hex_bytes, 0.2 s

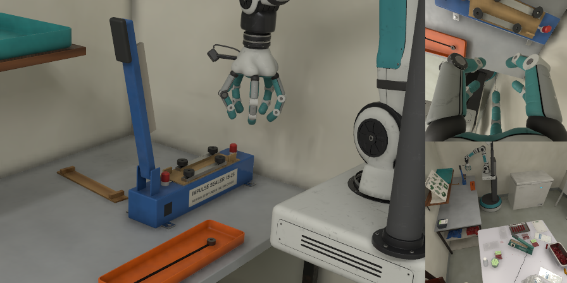R 108 458 1508, 0 100 1, 96 0 28, 70, tips 0 -43 146, 40 -13 146, 25 34 146, -25 35 147, -41 -13 146. Base. Camera 1498, 2 33 94, 100 -5 0

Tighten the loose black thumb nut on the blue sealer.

6D28527E68147F46358EC800800800800800800800800800800800800800800800800800800
